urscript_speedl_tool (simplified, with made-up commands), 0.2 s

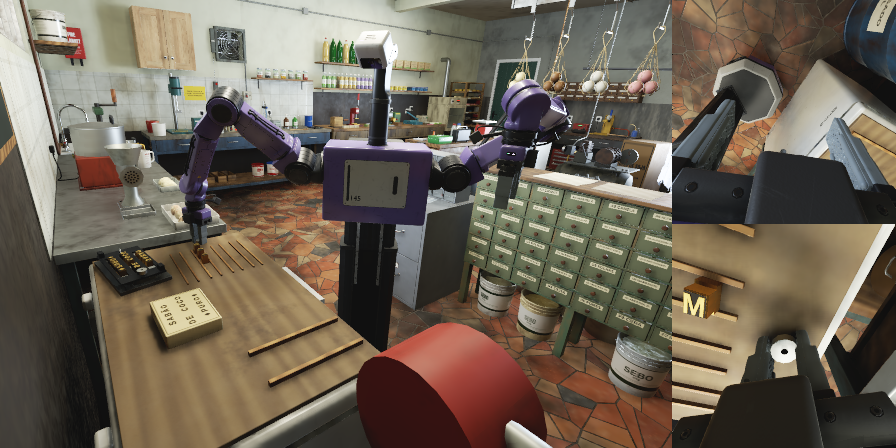R -485 535 1200, 0 100 0, -90 0 43, 25. L 400 224 791, 0 100 -1, -57 -1 -82, 94. Base. Camera 562, 1 36 93, 100 -3 0

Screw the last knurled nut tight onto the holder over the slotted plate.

right: speedl(in_tool([0.002, 0.001, -0.094, 0.00, 0.00, 0.00]), a=5)
right: rq_move(254)
left: speedl(in_tool([0.000, 0.000, 0.000, 0.00, 0.00, 0.00]), a=5)
left: rq_move(0)
set_base([0.000, 0.000, 0.00])
